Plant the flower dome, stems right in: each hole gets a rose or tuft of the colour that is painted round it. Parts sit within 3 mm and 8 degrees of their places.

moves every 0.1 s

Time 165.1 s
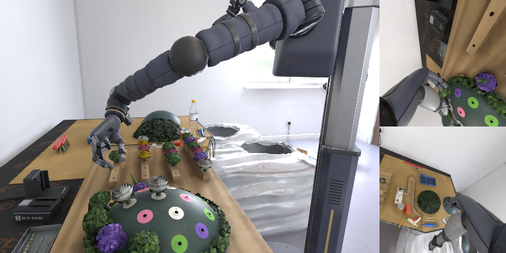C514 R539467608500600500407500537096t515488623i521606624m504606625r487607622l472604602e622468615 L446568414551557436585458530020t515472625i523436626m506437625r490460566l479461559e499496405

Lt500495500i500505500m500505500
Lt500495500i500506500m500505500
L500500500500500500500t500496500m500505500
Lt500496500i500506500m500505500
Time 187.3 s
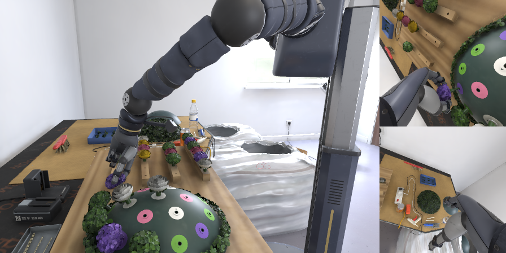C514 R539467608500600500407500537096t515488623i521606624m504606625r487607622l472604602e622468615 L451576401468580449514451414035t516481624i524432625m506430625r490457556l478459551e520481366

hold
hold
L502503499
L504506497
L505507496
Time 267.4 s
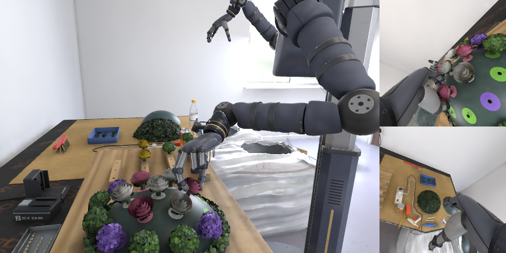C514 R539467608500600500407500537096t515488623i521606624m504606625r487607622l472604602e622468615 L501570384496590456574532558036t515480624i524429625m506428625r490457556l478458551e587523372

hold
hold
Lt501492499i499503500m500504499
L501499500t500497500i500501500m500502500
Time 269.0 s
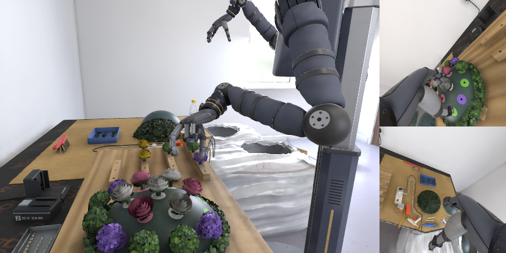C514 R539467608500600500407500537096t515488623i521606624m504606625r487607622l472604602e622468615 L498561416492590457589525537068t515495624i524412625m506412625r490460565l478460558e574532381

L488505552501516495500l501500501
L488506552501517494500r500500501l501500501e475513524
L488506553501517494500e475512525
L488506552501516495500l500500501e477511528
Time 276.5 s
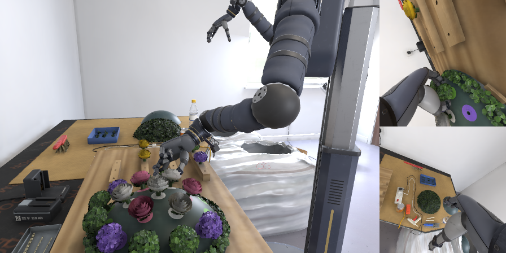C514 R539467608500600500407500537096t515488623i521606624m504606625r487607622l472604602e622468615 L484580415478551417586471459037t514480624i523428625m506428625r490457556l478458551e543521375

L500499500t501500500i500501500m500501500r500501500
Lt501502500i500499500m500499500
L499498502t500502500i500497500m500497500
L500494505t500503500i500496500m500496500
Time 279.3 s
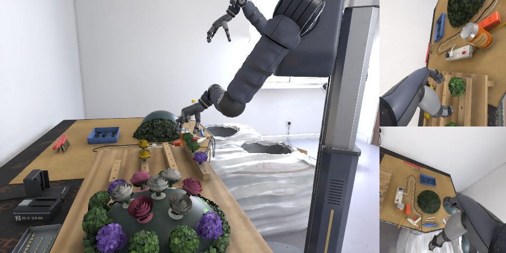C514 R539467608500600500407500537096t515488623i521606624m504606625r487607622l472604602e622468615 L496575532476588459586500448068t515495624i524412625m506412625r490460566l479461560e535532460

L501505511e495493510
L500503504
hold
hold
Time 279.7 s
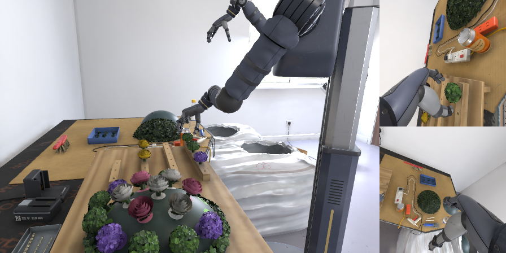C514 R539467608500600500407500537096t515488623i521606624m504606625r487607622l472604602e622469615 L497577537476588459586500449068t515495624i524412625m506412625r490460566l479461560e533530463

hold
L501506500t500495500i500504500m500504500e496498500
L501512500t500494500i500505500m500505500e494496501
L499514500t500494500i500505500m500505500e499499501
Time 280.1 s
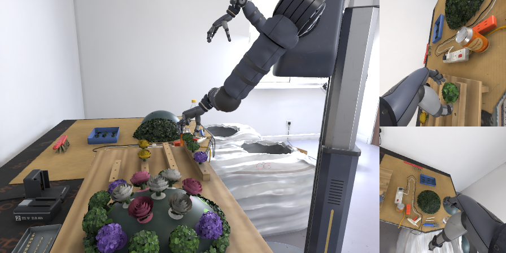C514 R539467608500600500407500537096t515488623i521606624m504606625r487607622l472604602e622469615 L497581537476588459586500449059t515490624i524416625m506416625r490460566l479461560e532529463

L499513500t500495500i500505500m500505500e506502501
L501510500t500495500i500505500m500505500
L501507500t500496500i500505500m500505500
Lt500496500i500505500m500505500
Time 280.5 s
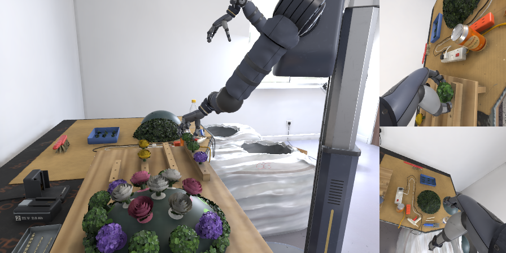C514 R539467608500600500407500537096t515488623i521606624m504606625r487607622l472604602e622468615 L497585537476588459586500449049t515485624i524422625m506422625r490460566l479461560e534529464

Lt500496500i500505500m500505500
Lt501500500i500501500m500501500
Lt501495500i500501500m500501500r500500499l500500499
Lt501490499i500503499m500503499r500500497l500500497
Lt501488498i500504499m500505498
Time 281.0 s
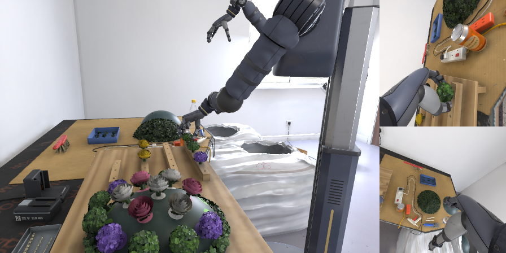C514 R539467608500600500407500537096t515488623i521606624m504606625r487607622l472604602e622468615 L497585537476588460586500449046t515484624i524423625m506423625r490460565l479461559e534530463

Lt500489499r500500497l501500497
L500499500t500489499i499507500m500506499r500500497
L500493500r500500497l501499498
L499487499r500500497l500500498
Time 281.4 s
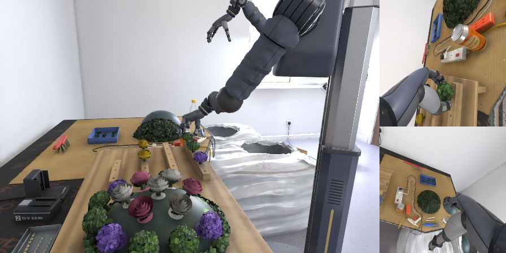C514 R539467608500600500407500537096t515488623i521606624m504606625r487607622l472604602e622468615 L497584537476588460586500449043t515482624i524425626m507424625r490460561l479460555e534529463

L498483496r500500497l500500498
L496482491
L490485478500499501500i500504499r500499498l500499498
L485490465501498502500t501488498i500507499m500507499r500499498
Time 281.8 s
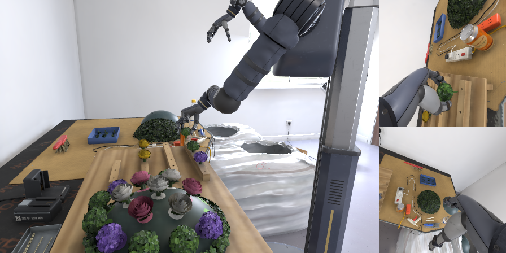C514 R539467608500600500407500537096t515488623i521606624m504606625r487607622l472604602e622468615 L495577532475588460586501449041t515482624i523426626m507425625r490460559l479460553e530530458

L484493455502497503500
L485493450502496504500r500499499l500499499e488506454
L487494448502494506500e491503453
L489494449502493507500e496503454
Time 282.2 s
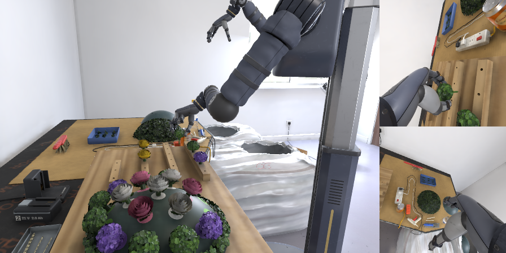C514 R539467608500600500407500537096t515488623i521606624m504606625r487607622l472604602e622468615 L488573511472588461589508455039t515481624i524427625m507427625r490459557l478459552e526533438

L492495448502493507500i499505499r499499499e500502454
L494495448502494507500e501500453
L496496447502494507500e504497453
L498497447502493506500e506495454
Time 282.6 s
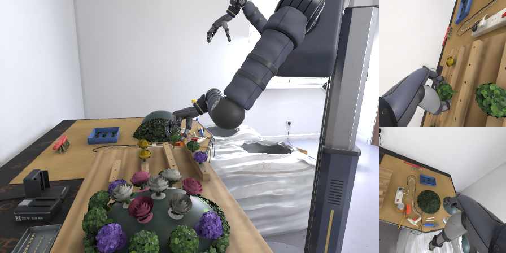C514 R539467608500600500407500537096t515488623i521606624m504606625r487607622l472604602e622469615 L485571488467586462591519464038t515481624i523427625m507427625r490458556l478458551e526533416

L500497447502493506500e508493455
L502496447502493507500e510491455
L504496448502493507500e512488455
L506497448503493507500e513485457
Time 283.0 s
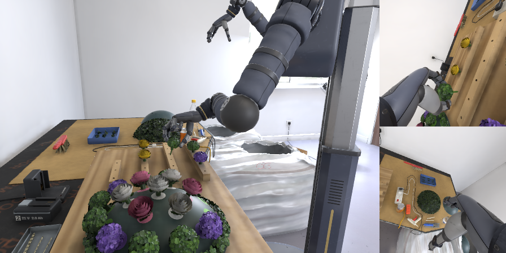C514 R539467608500600500407500537096t515488623i521606624m504606625r487607622l472604602e622468615 L486569465462584461592530474038t515480624i523427625m507427625r490458556l478458551e531529396

L508498448503493507500e514483458
L510498448502493507500e514481460
L513498448502493507500e515478462
L515498449502493507500e515476464
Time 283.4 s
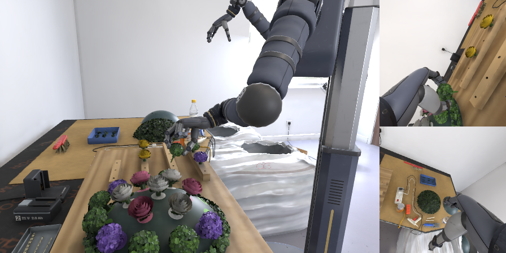C514 R539467608500600500407500537096t515488623i521606624m504606625r487607622l472604602e622468615 L490568442457582461590540485038t515480624i523427625m507427625r490458556l478458551e537520378

L516499450502493507500e514475467
L518499450502493507500
L520499451502494507500
L522500452502493507500
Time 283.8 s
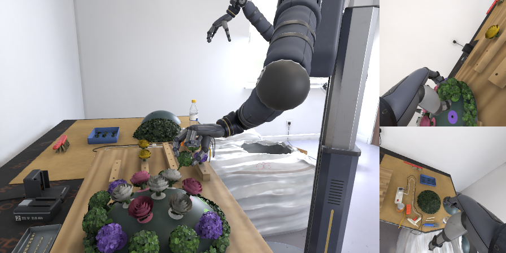C514 R539467608500600500407500537096t515488623i521606624m504606625r487607622l472604602e622468615 L498568420452578460586550496038t515480624i523427625m507427625r490458556l478458551e543508364

L524500453503493506500
L525501453503493506500
L526501454502493507500
L528502456502494506500
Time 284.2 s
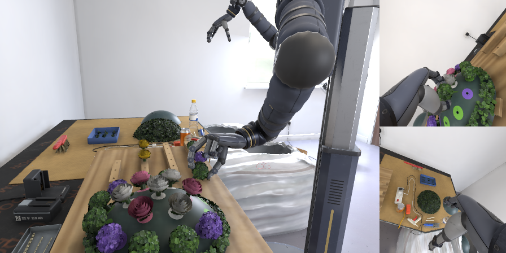C514 R539467608500600500407500537096t515488623i521606624m504606625r487607622l472604602e622468615 L508568399449575458581559507038t515480624i523427625m507427625r490458556l478458551e548497357

L529504458502495505500
L529505460501496504500
L524506467
L517507475500498500500
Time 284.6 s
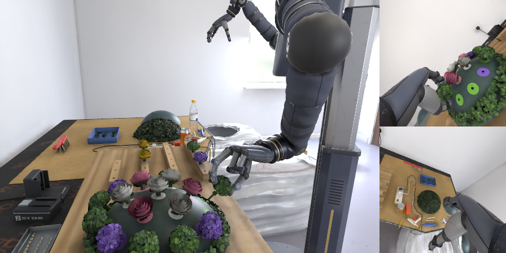C514 R539467608500600500407500537096t515488623i521606624m504606625r487607622l472604602e622468615 L520570382446573458577563512038t515480624i523427625m507427625r490458556l478458551e551492353

L508508485500499500500e499501501
L500508494
L498505499
L499502500
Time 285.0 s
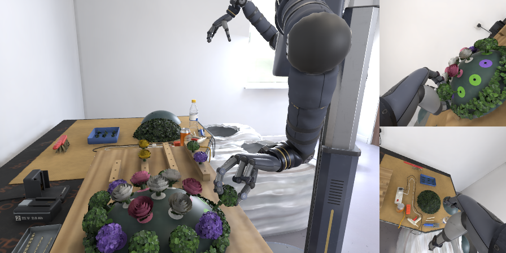C514 R539467608500600500407500537096t515488623i521606624m504606625r487607622l472604602e622468615 L522573378447573457576563513038t515480624i523427625m507427625r490458556l478458551e551492354

hold
hold
L498502499
L496504499
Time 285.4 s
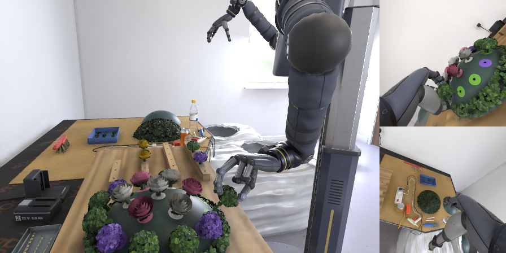C514 R539467608500600500407500537096t515488623i521606624m504606625r487607622l472604602e622468615 L522573377447573457576563513038t515480624i523427625m507427625r490458556l478458551e551492354

L495505500
L495506500
L494507500
L493508501
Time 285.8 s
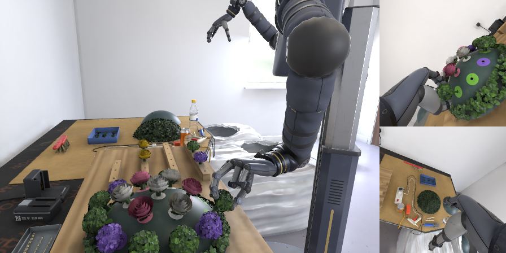C514 R539467608500600500407500537096t515488623i521606624m504606625r487607622l472604602e622468615 L519576377447573457576563513038t515480624i523427625m507427625r490458556l478458551e551494354

L493508501
L494507500
L496506500
L497504500
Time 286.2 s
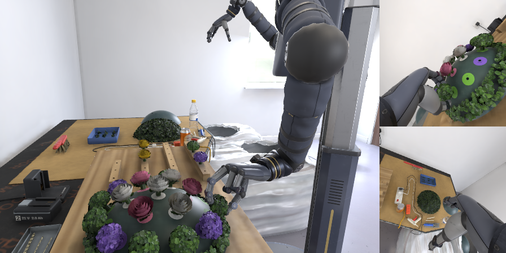C514 R539467608500600500407500537096t515488623i521606624m504606625r487607622l472604602e622468615 L517579377447573457576563513038t515480624i523428625m507427625r490458556l478458551e551496355

hold
L499501500
hold
hold
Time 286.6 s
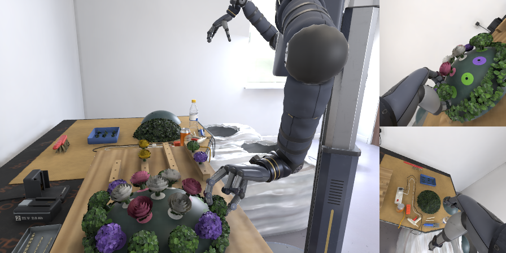C514 R539467608500600500407500537096t515488623i521606624m504606625r487607622l472604602e622468615 L516579378447573457576563513038t515480624i523428625m507427625r490458556l478458551e551496355

L500500500t500492499i500503500m499504499r500499499
L501499500t500497500i500501500m500501500r500499500
Lt500501500i500499500m500499500r500501500
L502498499t500502500i500498500m500498500r500501500
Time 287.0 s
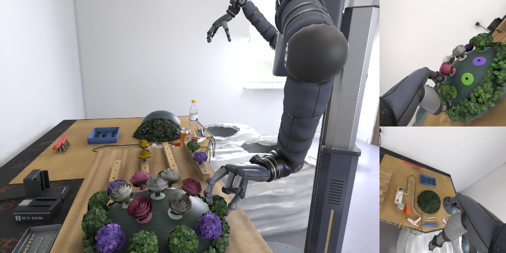C514 R539467608500600500407500537096t515488623i521606624m504606625r487607622l472604602e622468615 L516579378447573457576563513040t515481624i523427626m507426626r490458556l478458551e551496355

L505494499t500503500i500497500m500497500
L508490500t500504500i500496500m500496500
L510486502t500511500i500488500m500488500r500502502l500501501
L510483507499500500500t500511500i500488500m500488500r500501506l501502505
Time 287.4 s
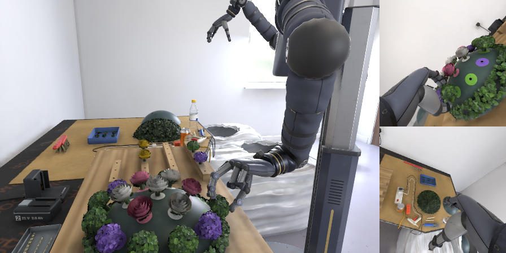C514 R539467608500600500407500537096t515488623i521606624m504606625r487607622l472604602e622468615 L520575378447573457577563513052t515487624i523420626m507420626r490459557l478459552e551493354

L502485520498502498500l500501504
L493489533496505496500r500500504l500501503
L487493542494508494500r500500502l500500502
L485496547492510492500r500500502
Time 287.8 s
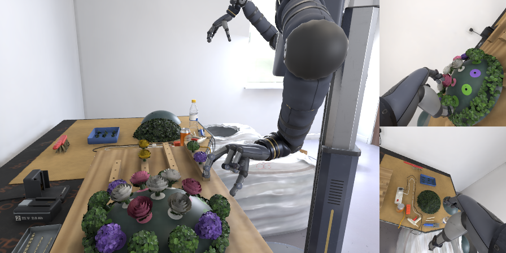C514 R539467608500600500407500537096t515488623i521606624m504606625r487607622l472604602e622468615 L518570391448574456581559504068t515495624i523412626m507411626r490460563l478460556e550495355

L485498549491511490500r500500502l501500502
L486500549491512490500r500500502
L488500549491512490500r500500502l500500502e492523515
L490501550491512490500e491525518
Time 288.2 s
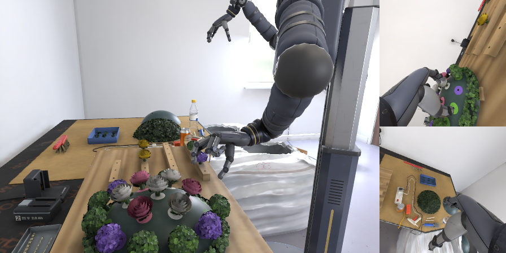C514 R539467608500600500407500537096t515488623i521606624m504606625r487607622l472604602e622469615 L512569412452575454587545482068t515495624i523412626m507411626r490460565l479460558e548504360

L491502550491512490500e492527521
L492503550491512490500l501501501e492528524
L494503550491512490500e491528527
L496504550491512490500e490528531
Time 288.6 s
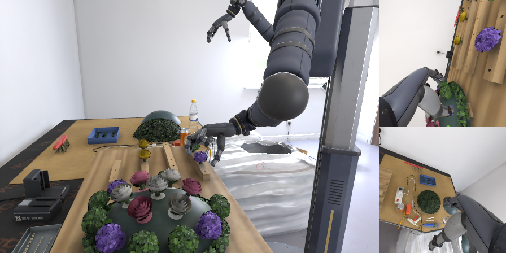C514 R539467608500600500407500537096t515488623i521606624m504606625r487607622l472604602e622468615 L509571435455575452588528461068t515495624i523412626m507411626r490460566l479461560e544517371

L498505550491512490500e489528535
L500505550491512490500e489526538
L501506549491511491500e490524540
L503508547493509492500e492521541
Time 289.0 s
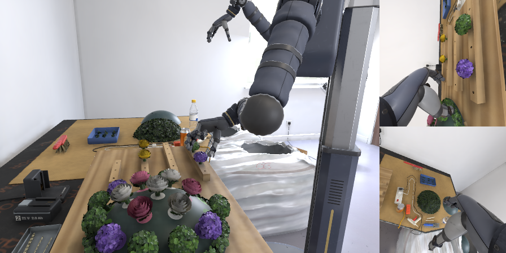C514 R539467608500600500407500537096t515488623i521606624m504606625r487607622l472604602e622468615 L508573457457574448582508444068t515495624i523412626m507411626r490460566l479461560e539529388

L505508540495507494500
L505508531497504497500
L504508520499502499500
L503506511
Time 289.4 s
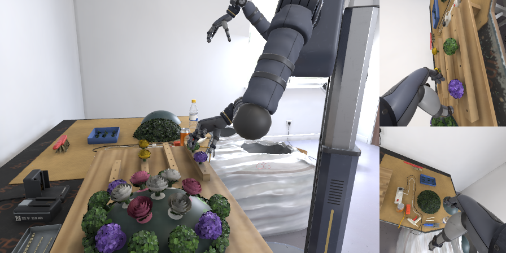C514 R539467608500600500407500537096t515488623i521606624m504606625r487607622l472604602e622468615 L510577471458574447578500438068t515495624i523412626m507411626r490460566l479461560e539535401

L501503504
hold
hold
hold
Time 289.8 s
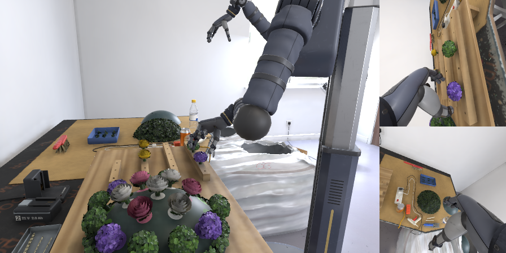C514 R539467608500600500407500537096t515488623i521606624m504606625r487607622l472604602e622468615 L511577472458574447578500438068t515495624i523412626m507411626r490460566l479461560e539536402

L500507500t500495500i500503500m500504500
L500513500i500504500m500505500
L500514499t500495500i500504500m500505500
L500513499t500495500i500504500m500505500
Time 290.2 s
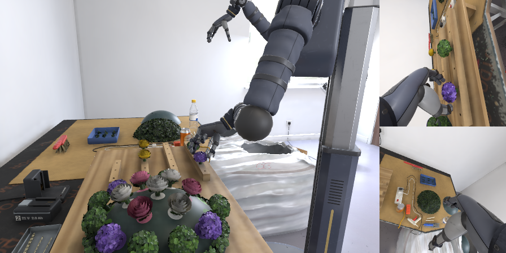C514 R539467608500600500407500537096t515488623i521606624m504606625r487607622l472604602e622468615 L510583472458574447578500438059t515490624i523416626m507417626r490460566l479461560e540536402

L500510500t500495500i500504500m500505500
L500507500t500496500i500505500m500505500
Lt500496500i500505500m500505500
Lt500496500i500505500m500506500
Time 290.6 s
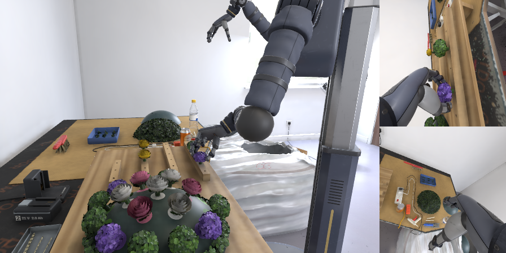C514 R539467608500600500407500537096t515488623i521606624m504606625r487607622l472604602e622468615 L510585472458574447578500438048t515485624i523422626m507423626r490460566l479461560e541537402

L500500500t500496500i500505500m500506500
Lt500501500i500505500m500500499
Li500506500m500499499
Lt501496499i500501499m500503499l500500499
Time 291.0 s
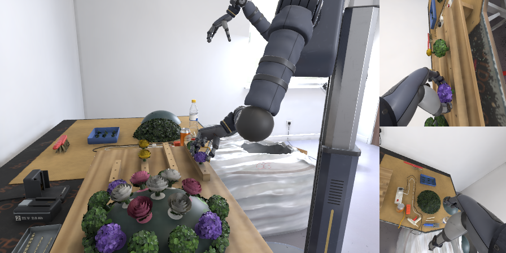C514 R539467608500600500407500537096t515488623i521606624m504606625r487607622l472604602e622468615 L510585472458574447578500438046t515487624i524427626m507424625r490460566l479461560e541537402

Lt501490499i500501499m500506499r500499498l500499498
L500499500t501485498i500503499m500507499r500500497l501500497
L500494500t500487499i500505500r500500497l501500497
L500488500m499507499r500500497l501500497e494498499
